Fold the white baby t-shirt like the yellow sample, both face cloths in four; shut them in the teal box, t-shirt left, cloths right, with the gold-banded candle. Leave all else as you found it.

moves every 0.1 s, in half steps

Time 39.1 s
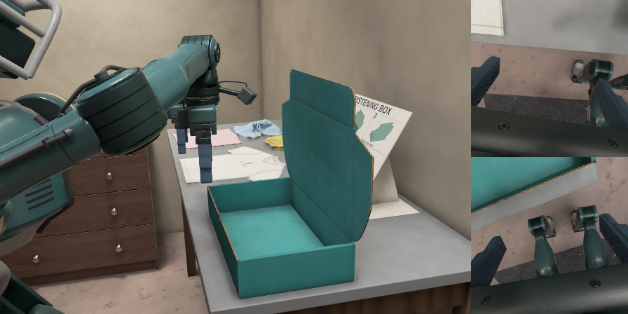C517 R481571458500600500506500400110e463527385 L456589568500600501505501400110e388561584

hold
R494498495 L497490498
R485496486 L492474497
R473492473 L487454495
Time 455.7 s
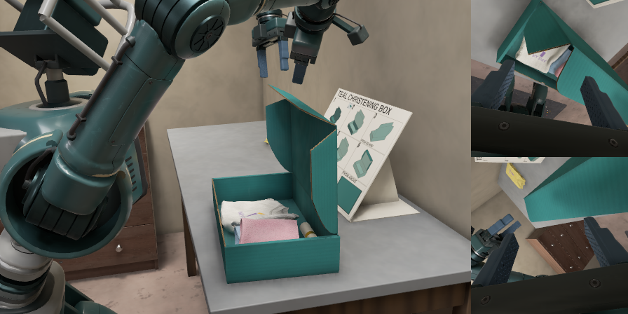C517 R530525485497563577470573439078e484500386 L521539556503595468555472421078e453518559

R538532426469504507500e524524489 L521500493490490503500
R537534420468506508500e525528487 L521500493490488503500
R537534417468510508500e523524487 L522502492493490502500
R534536412467512510500e520524488 L522502492493490502500
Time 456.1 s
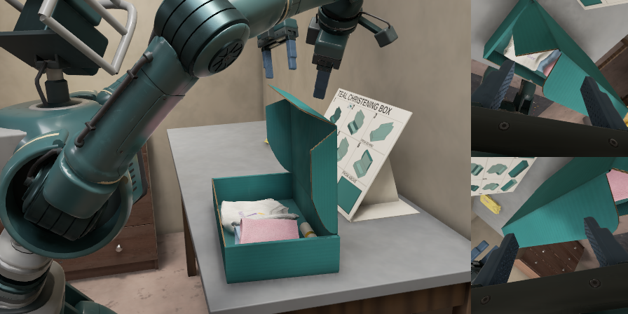C517 R539533467496580559463554424078e489505383 L526539554504593463562468428078e459519555

R529532411469512511500 L521502493493490502500
R524528424474510510500 L518502494493490502500e523504474
R516520444479508507500e511512493 L512502494494494501500e514498478
R506510469 L505498497e507496485
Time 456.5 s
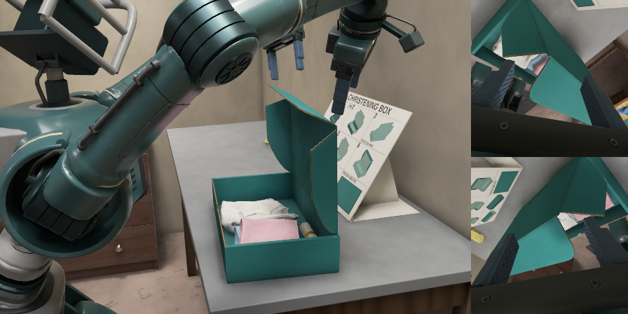C517 R544539452495590544455537419078e491508381 L530539553505591458567466434078e464521550

R503504490496502502500 L503498500
hold
hold
R500500500
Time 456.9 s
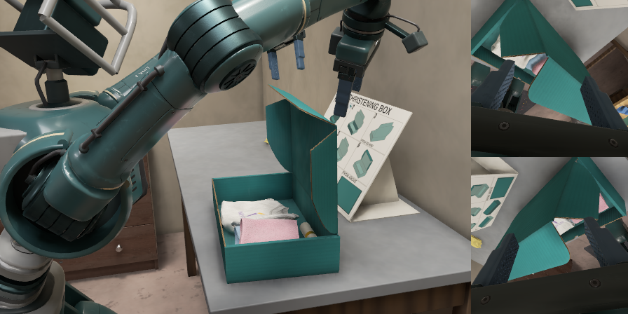C517 R545539450494591542453535419078e492509381 L530539553506591458567465434078e465521548

hold
R500502500 L500504500
R499508502 L500508500
R495516503 L499516502
R493522502 L499522502
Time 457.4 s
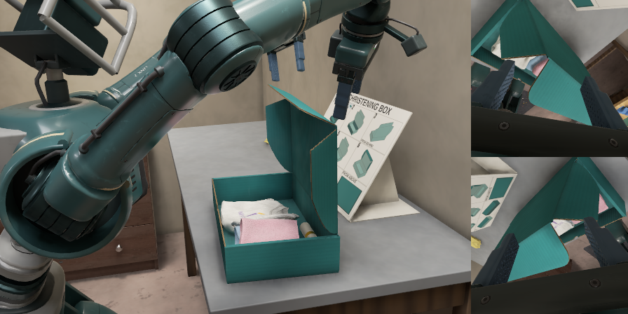C517 R544541451494591542454535419078e492509380 L530541553505591458567466434078e463520551

R493524502 L500526500e481506531
R495526503500502500500 L498526499e485510532
R493526505 L498526499
R493526505 L498526499
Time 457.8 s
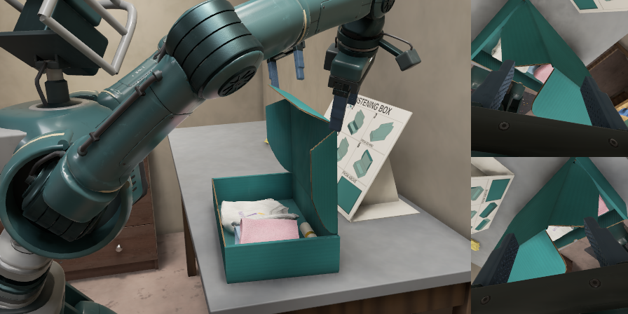C517 R543546452495591542453535419078e492510378 L530546553505591458567466434078e459522557

R495526503 L500526497500502500500
R496526505 L498526499
R496526505500502500500 L498526499
R496526505 L498526499
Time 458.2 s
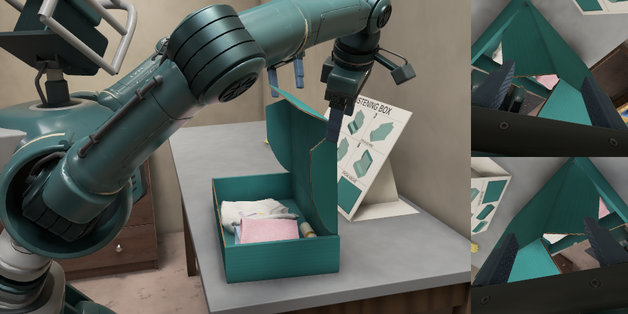C517 R542551452495591542453535419078e492511376 L530551552505591458566466433078e457523560

R496528505 L500528497
R498530506 L500530497
R498530506e501500498 L499528494
R498526506 L498524493
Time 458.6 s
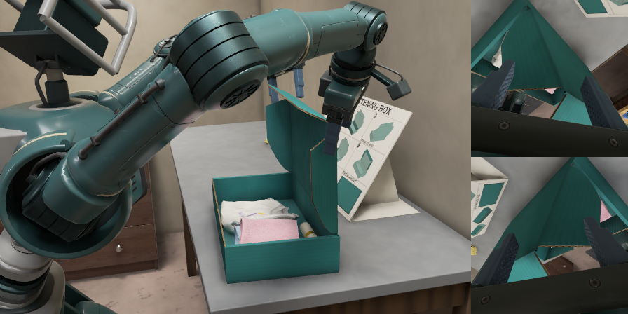C517 R542558453495591542452535419078e493512375 L530558551505591458566466434078e455525563

R495518509 L497518488
R495512513 L498512483
R494508521 L499506479
R492506527 L498504473
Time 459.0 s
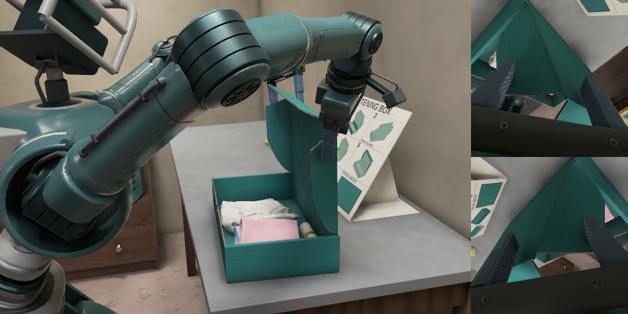C517 R540560456495591542452535419078e493512377 L529560548505591458566466433078e453525565

R492504529 L499502472
R492500529 L499500472
R495500526 L500500474
R494500521 L499500479
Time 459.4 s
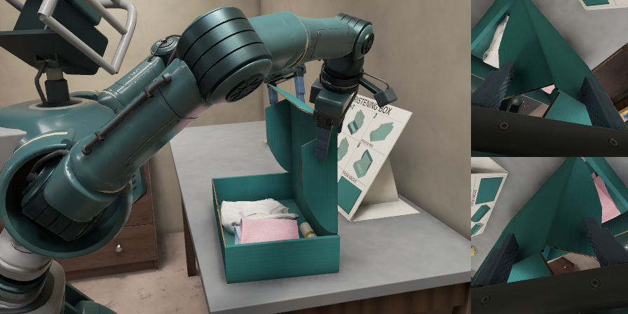C517 R539561462495591542452535419078e494512380 L529561543505591458566466433078e453525565

R497500513 L500500487
hold
hold
hold
R497500500 L498500499
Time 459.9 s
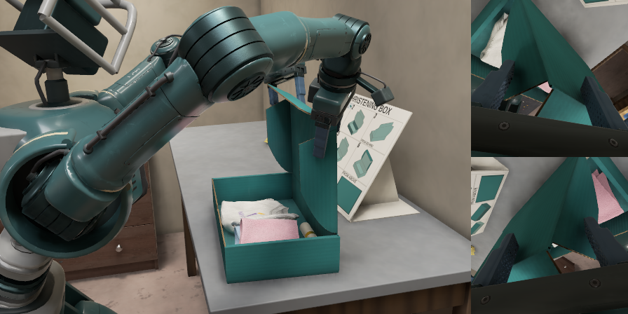C517 R538561463495591542452535419078e495512381 L529561541505591458566466433078e453524565

R492500501 L494502498
R489502501 L490502497498500499500
R486502502 L488502496
R489502501 L490504497e490510513
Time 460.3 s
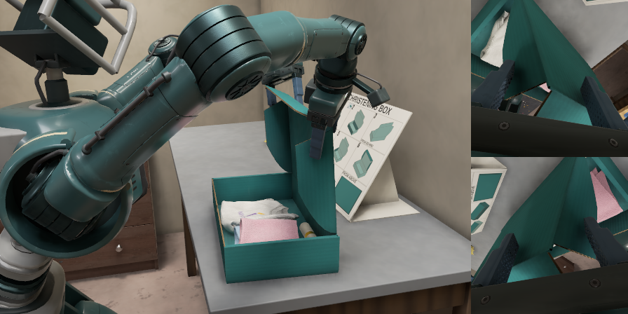C517 R537561463495591542452535419078e494511380 L527561541505591458566465433078e451525567

R489502501 L490504497e493512512
R490504500 L488506499
R488504499 L488506499
R488504499 L488504499
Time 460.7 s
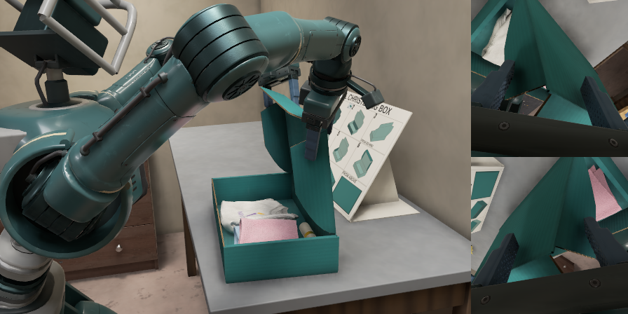C517 R534562463495591542452535419078e493511379 L525562540505591458566465433078e449526569

R488504499 L488504499
R487504500e492492497 L488504499
R489506501 L488504499
R489506501 L488504499
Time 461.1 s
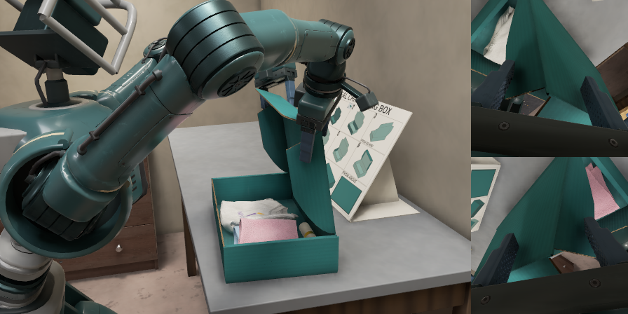C517 R532563463495591542452535419078e492510378 L523563540506591458566465433078e446526571

R488506499 L488506499
R488504499 L491506498
R490504500 L490506497
R490506500 L490506497
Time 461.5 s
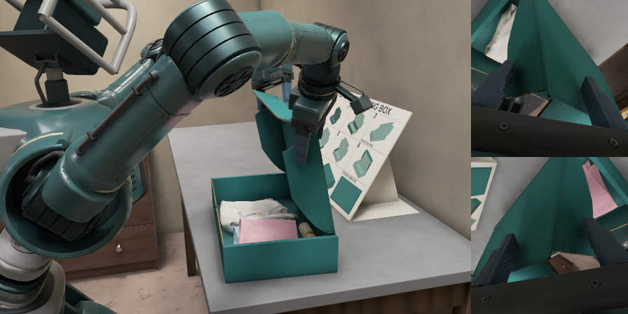C517 R530564463495591542452535419078e491510377 L521564540506591458566465433078e444527572

R490506500 L488506499
R490506500 L490506500500500500497
R490506500 L490508500500500500496
R490506500 L488508499
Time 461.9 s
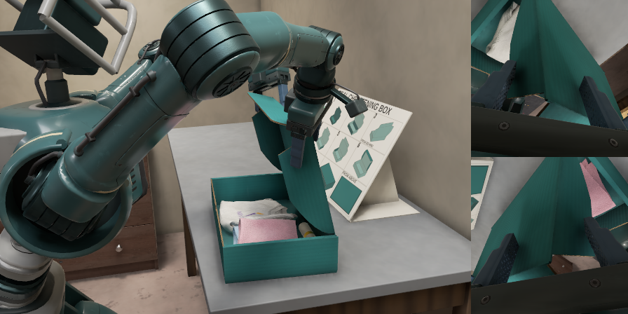C517 R528565462495591542452535419078e491510375 L518565539506590458566465434075e442528574

R490508500 L488508499499502502503
R490508500 L488508499
R490508500 L491508498
R490508500 L491510498
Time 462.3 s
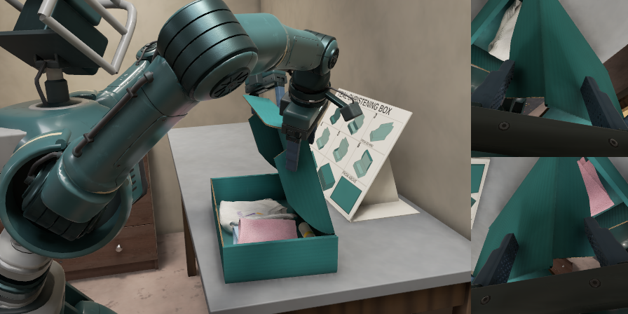C517 R526566462495591542452535419078e490510374 L516566539505590457566465433079e441528575

R490508500 L490510500
R490508500 L490508500
R490508500 L488508499
R490508500 L491508498
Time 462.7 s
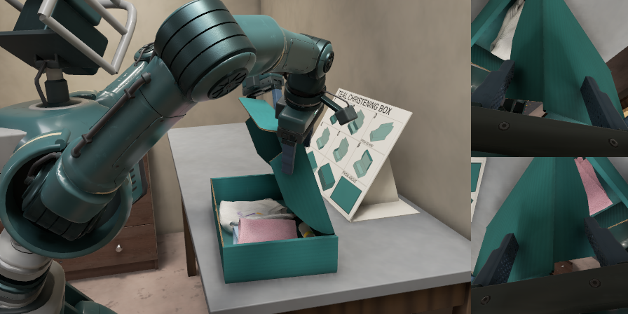C517 R524568462495590542452535420078e490510373 L514568539505590457566464433079e439529576

R490508500 L491510498
R490510500 L491510498
R490510500 L491510498
R490510500 L491508498
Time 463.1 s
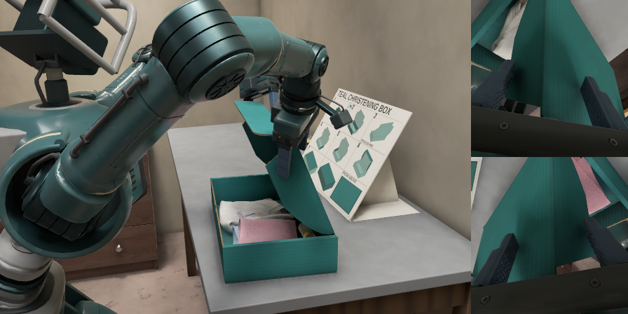C517 R522569462495590542452535420078e489510372 L512569539505590457566465433079e437530577

R490510500 L491508498
R490510500 L491508498
R492510501e504508495 L491510498
R492510501e507512495 L493510499
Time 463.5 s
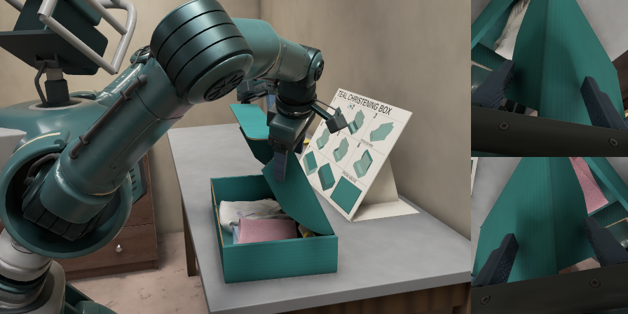C517 R520571461495590542452535420078e489510371 L510571538505590457566465433078e435531578

R492510501e505508494 L493510499
R492510501 L491510498
R490510500 L491510498
R490512500 L491510498
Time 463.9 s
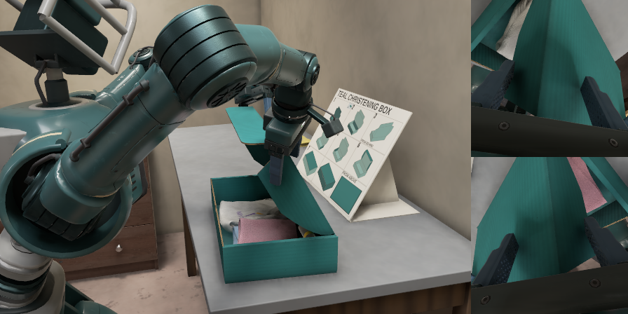C517 R518573461495590542452535420078e490511370 L509573538505590457565465433079e434532579

R493512499 L493510499
R493512499 L493510499
R493512499 L493510499
R492512501 L493510499
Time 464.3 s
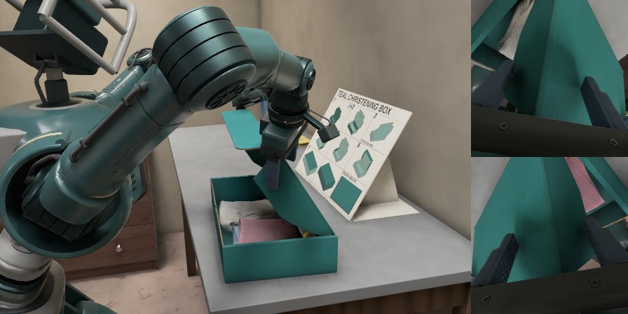C517 R517574461495590542452535420078e490512370 L507574538505590457566464433078e432533580

R492512501 L493510499
R493512499 L493510499
R493512499 L493510499
R493512499 L493512499
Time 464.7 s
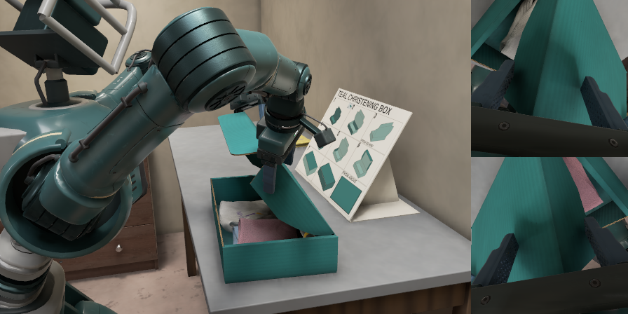C517 R515577461495590543452535420078e489512369 L505577538505590457565465433079e431534581

R493512499 L494512498e494498501
R493512499 L494512498
R494512501 L494510498
R494512501 L493510499
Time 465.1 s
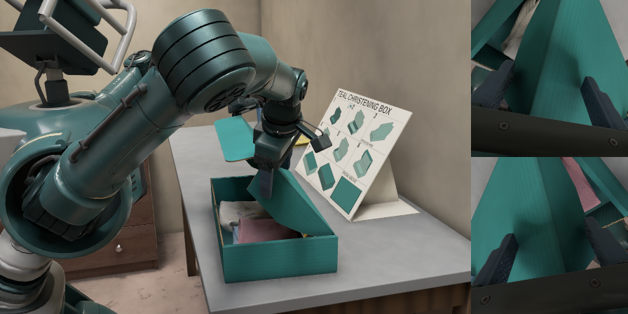C517 R513579461495590542452535420078e489512369 L504579538505590457566465433078e430534582

R494512501 L494510498
R493512499 L496512499
R494512501 L496512499
R494512501 L494512501
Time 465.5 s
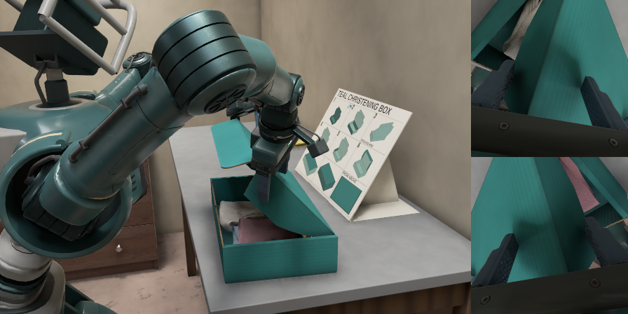C517 R512581461495590542452535420078e490513369 L503581537505590457566465433078e429535582

R494512501 L493510499
R493512499 L494512498
R494512501 L496512499
R494512501 L496512499
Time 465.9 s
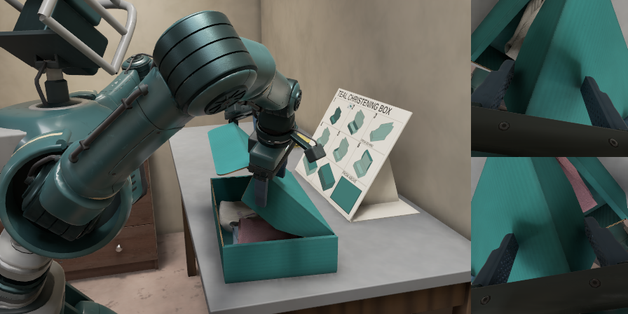C517 R511583460495590542452535420078e490513369 L502583537505590457565465433078e427537583

R494514501 L496512499
R496514499e507510498 L496514499
R496514499e508514496 L496512499
R496512499e507510498 L496512499
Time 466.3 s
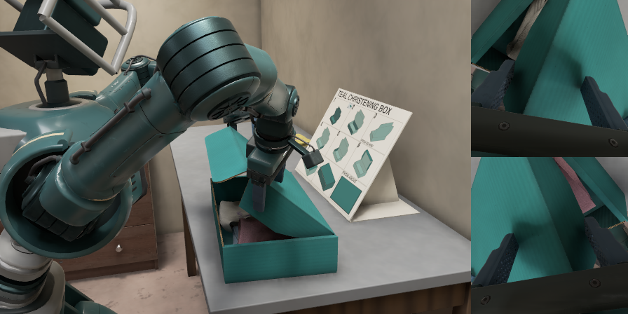C517 R510585460495590542452535420078e491515368 L501585537505590457565464433078e427538583

R494512501e504504501 L496512499
R494512501e503502502 L496512499
R494514501e503502502 L496512499
R496512502 L497512500
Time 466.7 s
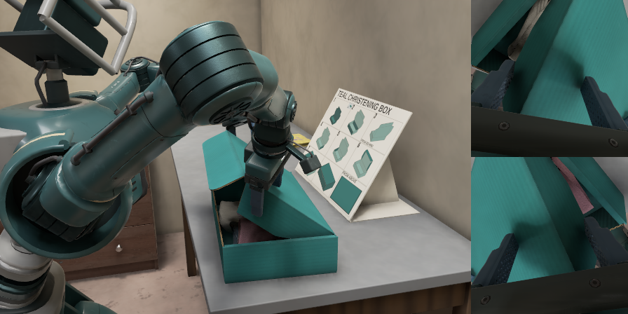C517 R509588460495590542452535420078e491515368 L500588537505590457566465433079e426539584

R497514500 L497512500
R497514500 L497512500
R497514500 L496512499
R497514500 L497512498
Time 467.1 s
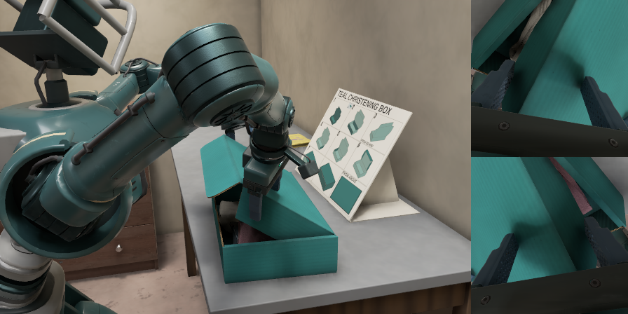C517 R508590460495590543452535420078e492516368 L499590537505590457565464433078e425540584

L498510499
R500506500
hold
hold
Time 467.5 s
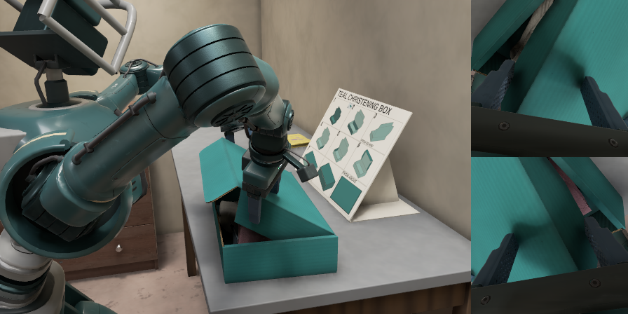C517 R508591460495590543452535419078e492516368 L498591537505590457565464433078e425540585

R501492496500502500512
R501480488
R502466484497504500500
R501458483496508502500
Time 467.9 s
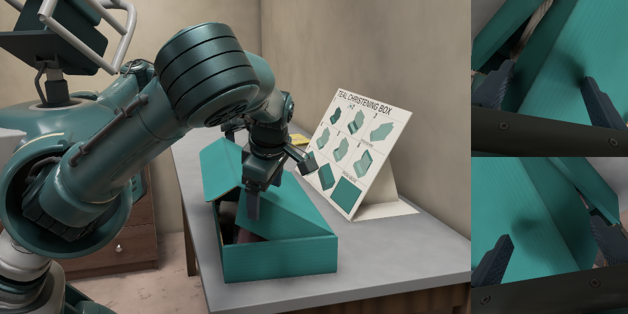C517 R508586458496591542451534420090e490515366 L499591537505590457566464433078e425540584

R500456484493512502500
R495458486492516504500
R491460488492518504500e485490493
R491464488492518504500
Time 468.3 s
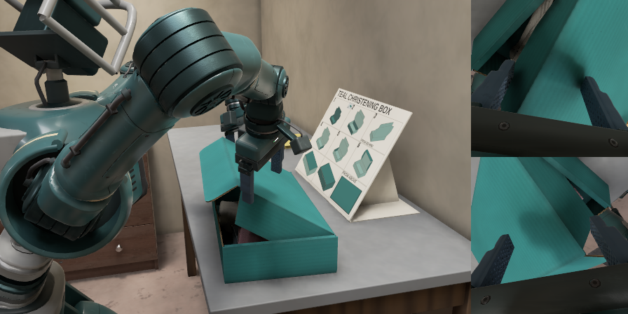C517 R507578455498593538442530424090e486512364 L499591537505590457566464433079e425540584

R491472488492518504500
R491476493492518504500
R490484497492516504500e494488508
R492490501492516504500e503496510
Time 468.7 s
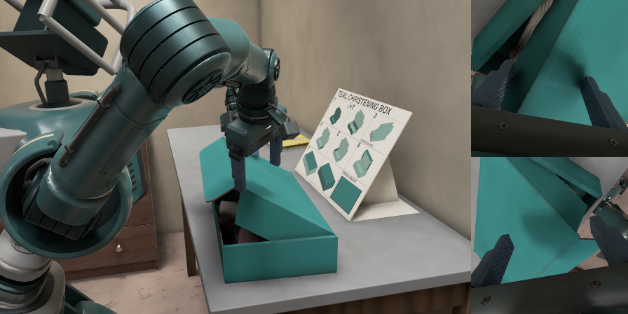C517 R505573453500595532431523431090e483509364 L499591537505590457566464433079e425540584

R492494504492518504500e503492515
R491494508492518504500
R486494515492518504500
R485496519492518504500
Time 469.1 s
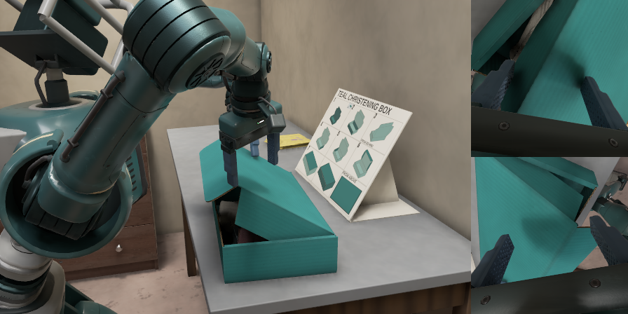C517 R502572455501597526422517440090e483506368 L499591537505590457566464433078e425540584

R486494522492518504500
R486494524492516504500
R483496528492516504500
R484498530492518504500
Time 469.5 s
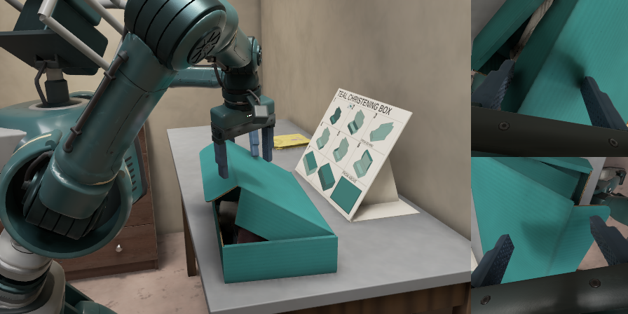C517 R499571461502598520415512449090e482501377 L499591537505590457566464433079e425540584

R485498532493518502500
R487498533493518502500
R488498534492518504500e490480555
R488498534492518504500
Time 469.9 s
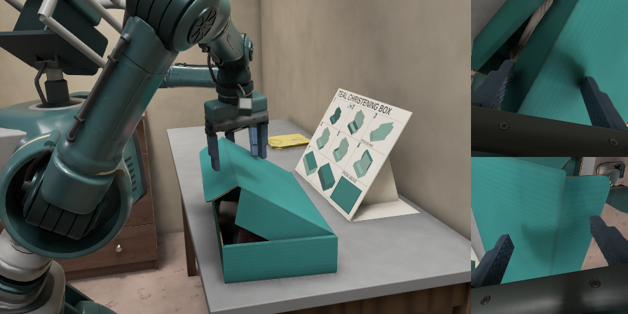C517 R496571467502599513408507460090e481497387 L499591537505590457566464433079e425540584

R490500535492518504500
R492502537492518504500
R492508542492516504500
R492512549492516504500
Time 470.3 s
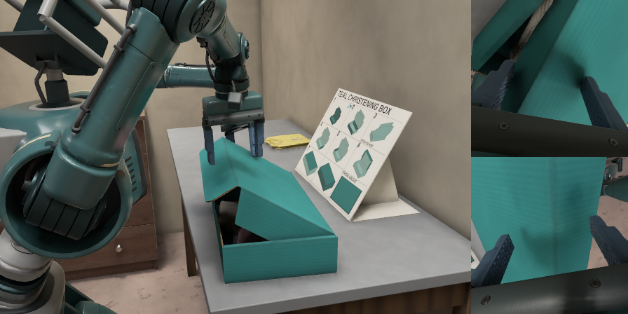C517 R494571476501600507404503472090e480495399 L499591537505590457566464433079e425540584

R494516553492518504500
R496520553493518502500
R496526550493518502500
R497530543493516502500e496510563
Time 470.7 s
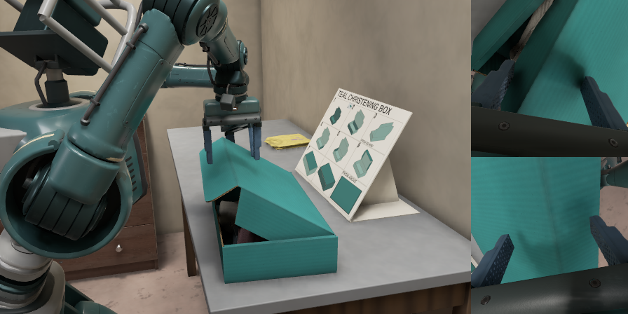C517 R493576486499600501401499484090e480497414 L499591537505590457566464433079e425540584

R497536533495512503500
R499538524
R499536517500502500500
R500530510
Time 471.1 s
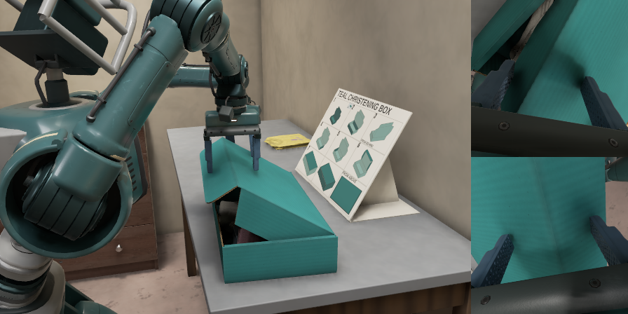C517 R493583491498600499401498489090e481500422 L499591537505590457566465433078e425540585

R499520504
hold
hold
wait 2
Le502518504
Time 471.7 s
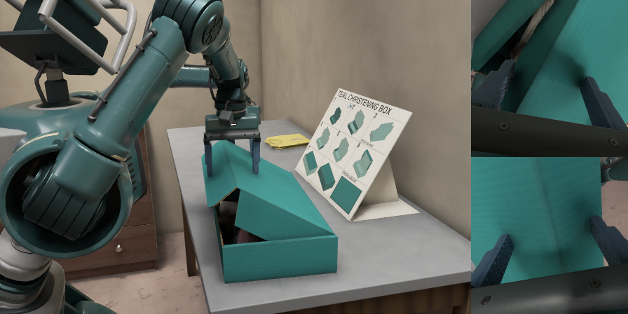C517 R493585491498600500401498489090e481501423 L499591537505590457566465433078e425540584

Le505534507
Le504542508
L501500498e502538507
Le503536505
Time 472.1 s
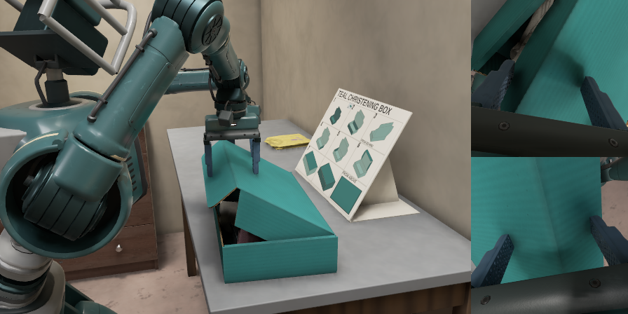C517 R493585491498600500401498489090e481501423 L499591537505590458566465433078e426547586

L500502497e505534504
Le506534502
Le506538502
Le507536501
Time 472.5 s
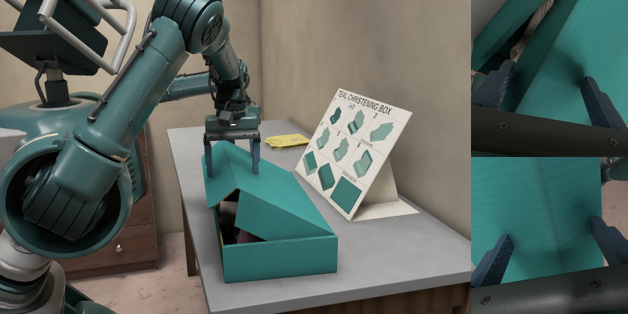C517 R492585491498600500401498489090e481501423 L499591537505591458566465433078e427555586

Le507534501
Re501502498 Le508536499
L501500498e511536496
Le508538496
